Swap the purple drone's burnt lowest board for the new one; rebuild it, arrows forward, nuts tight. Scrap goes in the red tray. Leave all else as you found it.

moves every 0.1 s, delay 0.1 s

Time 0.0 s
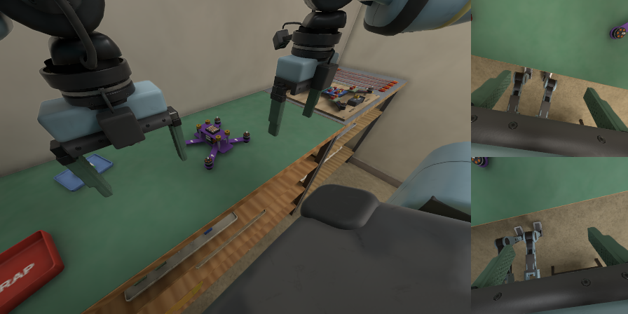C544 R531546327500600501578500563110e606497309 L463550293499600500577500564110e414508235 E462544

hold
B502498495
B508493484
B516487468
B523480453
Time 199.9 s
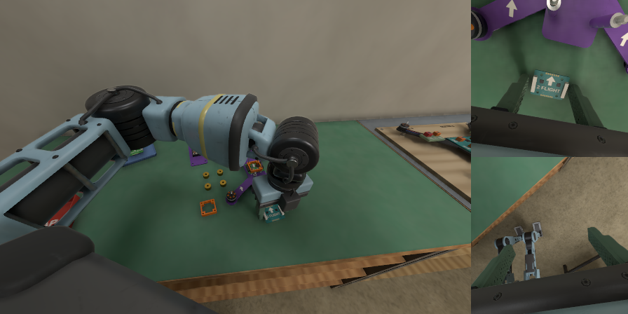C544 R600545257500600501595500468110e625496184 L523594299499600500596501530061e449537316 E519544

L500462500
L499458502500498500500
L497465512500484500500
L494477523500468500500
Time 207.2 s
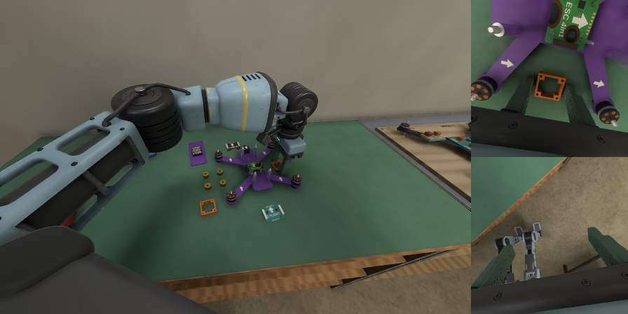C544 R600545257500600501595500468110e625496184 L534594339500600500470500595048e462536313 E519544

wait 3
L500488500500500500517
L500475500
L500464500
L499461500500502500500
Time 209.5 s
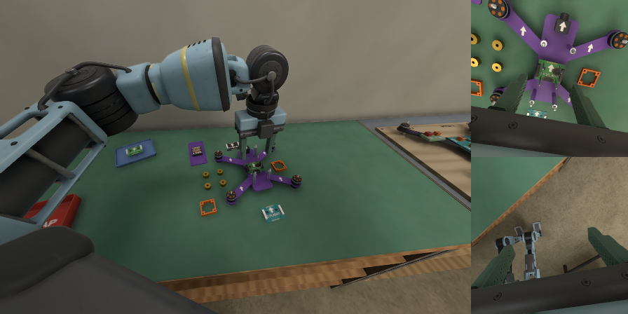C544 R600545257500600501595500468110e625496184 L514576333500600500595500530065e439530316 E519544

L500502500
L500510500
L500520500
L500524501
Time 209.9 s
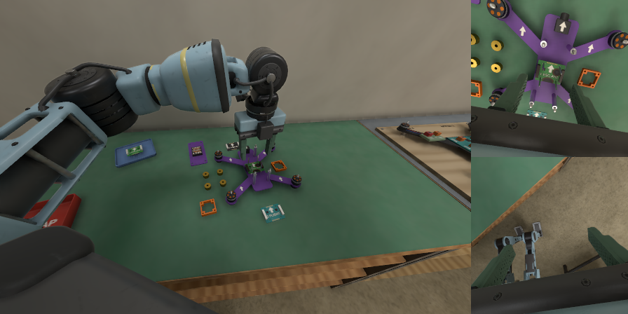C544 R600545257500600501595500468110e625496184 L514578333500600500595500530065e439532317 E519544

L500524501
L500518500
L500513500
hold
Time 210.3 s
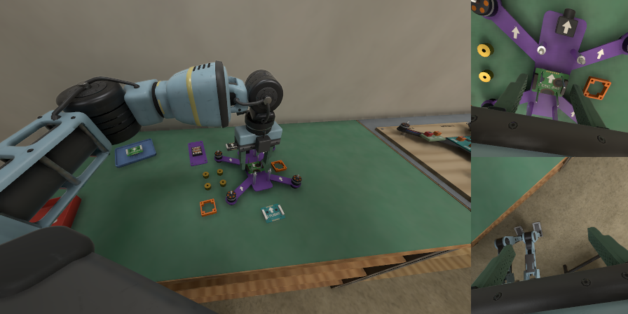C544 R600545257500600501595500468110e625496184 L514587333500600500595500530065e438537317 E519544

L500502500
hold
hold
L500500500500500500483
hold
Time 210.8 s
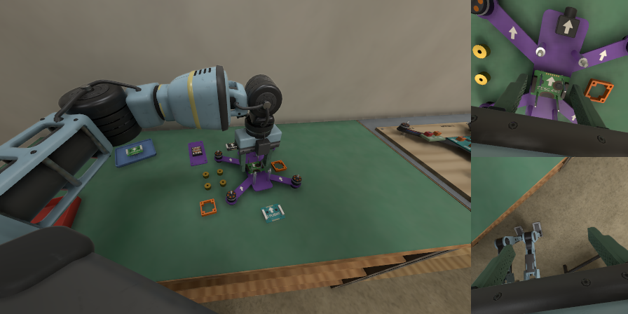C544 R600545257500600501595500468110e625496184 L514588333500600500595500530064e438537317 E519544

hold
hold
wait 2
L500494500
L500488500
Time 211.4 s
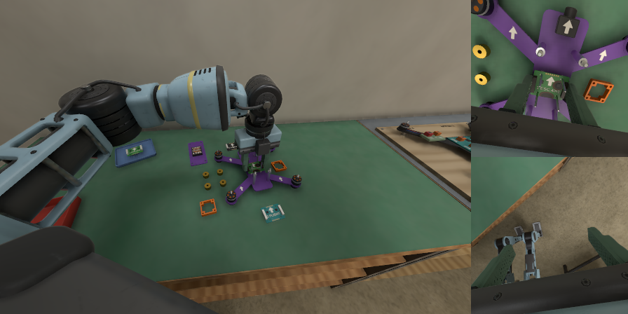C544 R600545257500600501595500468110e625496184 L514588333500600500595500530050e438536317 E519544

L500486500
L500486500
L500486500
L500486500
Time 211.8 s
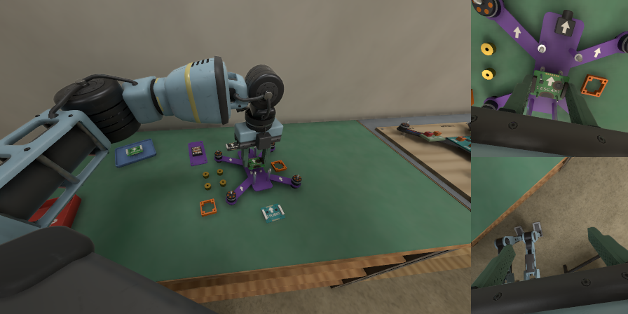C544 R600545257500600501595500468110e625496184 L514582333500600500595500530050e439534317 E519544

L499482500
L495477498
L479481493
L462488488e463493498
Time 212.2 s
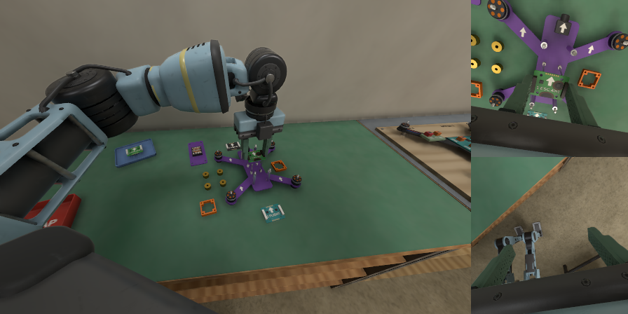C544 R600545257500600501595500468110e625496183 L512574332500600500595500530050e435530316 E519544

L453495486e453497496
L451499484e451500493
L450500484
L450500483
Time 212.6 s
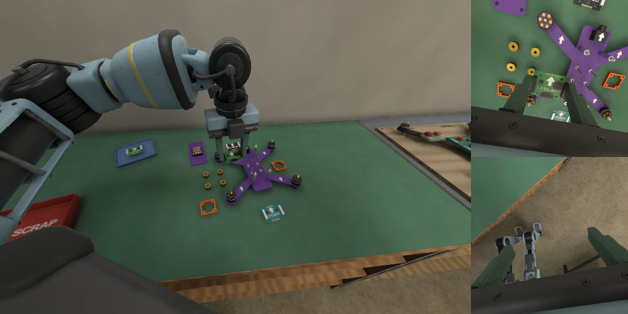C544 R600545257500600501595500468110e625496183 L492572325501600501595499530050e414529313 E519544

L450499483
L450501484
L451501484
L450500484e456504473
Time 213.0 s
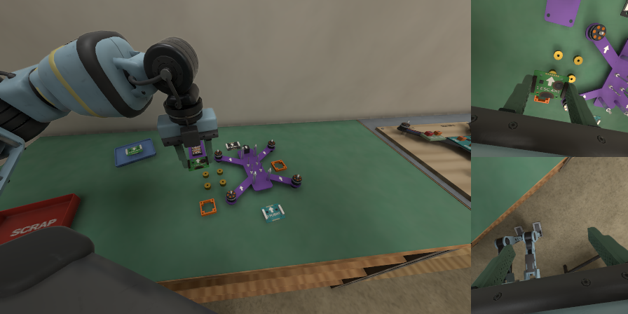C544 R600544257500600501595500468110e625496183 L471572318501600500595499530050e393532304 E519544

L450500484500501501500e456503469
L451500483e456506465
L451500483e459509462
L451500484e462509458
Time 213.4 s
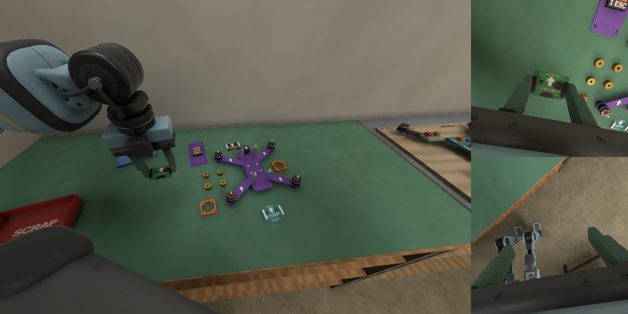C544 R600545257500600501595500468110e625496184 L447572309500600500596499529050e374535289 E519544

L451500485
L451500484
L450499484
L450500484
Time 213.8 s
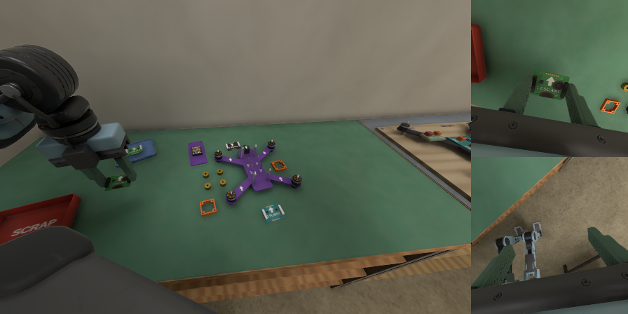C544 R600545257500600501595500468110e625496183 L428572303501600500596499529050e360539267 E519544

L451500484
L451500484
L452500484
Re500499500 L451500484e494500444
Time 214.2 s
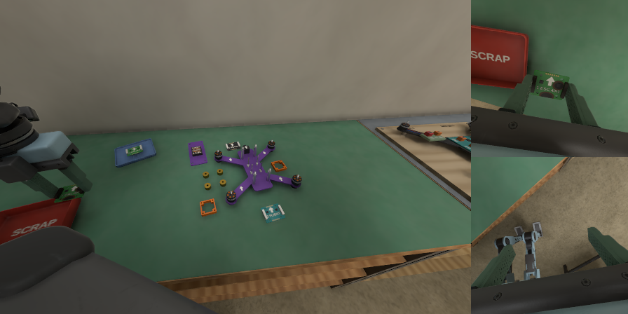C544 R600545257500600501595500468110e625496183 L407572296501600500596499529050e354545243 E519544

L451501484e498488442
L453504484e502482443
L464515488e505481454
L477525493500500501500e505486469
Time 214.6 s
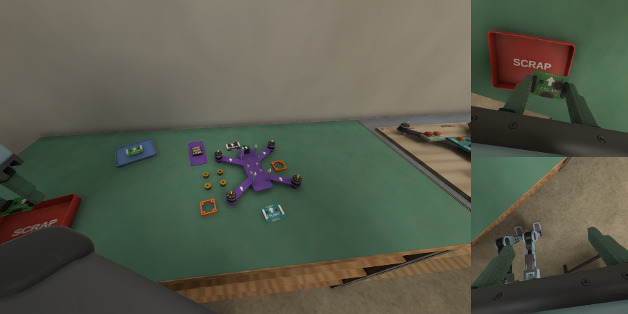C544 R600545257500600501595500468110e625496184 L386574288501600500596499529050e355538220 E519544

L489526497
L497520500
L500511500
L501504500
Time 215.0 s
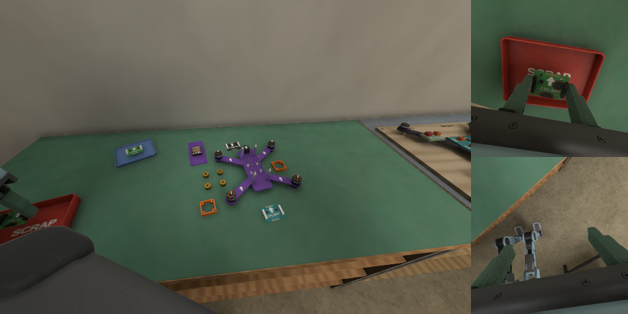C544 R600545257500600501595500468110e625496183 L382583287500600500596500529050e355537215 E519544

hold
hold
hold
L500502500
L500504500
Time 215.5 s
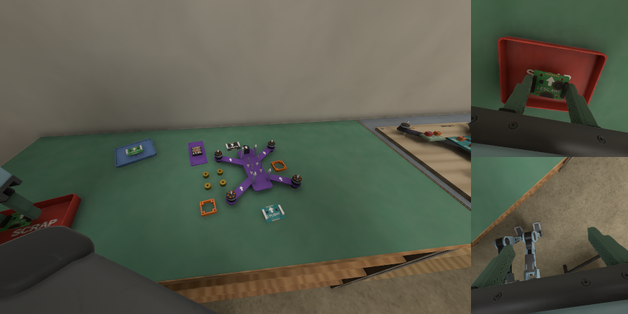C544 R600545257500600501595500468110e625496183 L382584287500600500596500529050e355537215 E519544

L500505500
L500505500
L500506500
L500506500
